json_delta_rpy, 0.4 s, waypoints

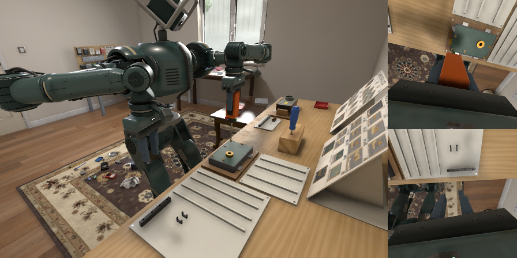R 309 -359 169, 0 0 -100, 18 -98 0, 30. L 344 50 200, -1 1 -100, 2 -100 -1, 42. Base. Camera 699 -649 454, -57 71 -42, 79 61 -3

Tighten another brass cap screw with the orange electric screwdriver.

{"right": {"position": {"x": -0.1, "y": 0.1, "z": 0.0}}, "left": {"position": {"x": -0.3, "y": -0.5, "z": -8.6}, "rotation": {"roll": -0.2, "pitch": 0.0, "yaw": 0.0}, "grip": 0.29}, "base": {"forward": 0.0, "left": -0.1, "turn_left": 0.0}}
